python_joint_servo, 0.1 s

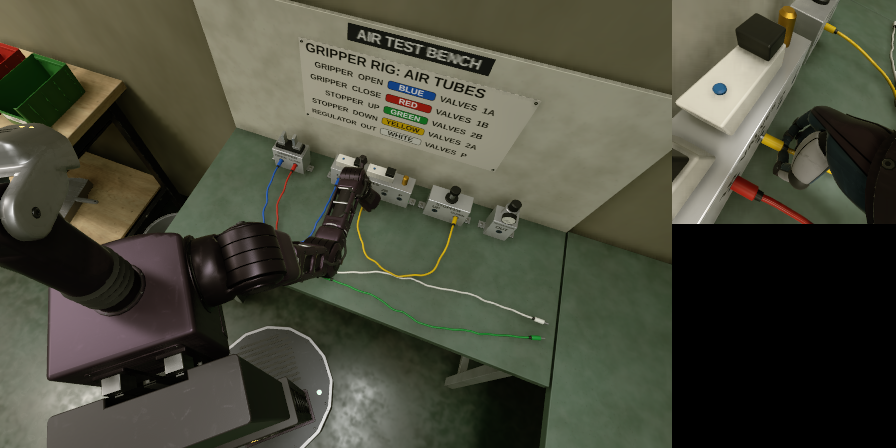R joints 11 22 32 67 -4 -75 106, 386 -513 31, 49 8 -87, -60 -69 -40, 0, tips 13 31 89, 16 46 91, 5 37 53, -9 36 47, -18 35 43. Torso joints 865. Base. Camera -176 -216 1046, 44 -16 -89, -32 -95 1
arm.servo_j([0.190, 0.382, 0.555, 1.176, -0.066, -1.310, 1.850])
arm.gripper.move(0.000)
arm.move_thumb(0.013, 0.031, 0.089)
arm.move_index(0.016, 0.046, 0.091)
arm.move_middle(0.005, 0.037, 0.053)
arm.move_ring(-0.009, 0.036, 0.047)
arm.move_little(-0.018, 0.035, 0.043)
torso.move(0.865)
base.move(0.000, 0.000, 0.000)

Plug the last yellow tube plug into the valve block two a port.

arm.servo_j([0.225, 0.399, 0.546, 1.122, -0.068, -1.286, 1.846])
arm.move_thumb(0.016, 0.042, 0.084)
arm.move_index(0.018, 0.034, 0.084)
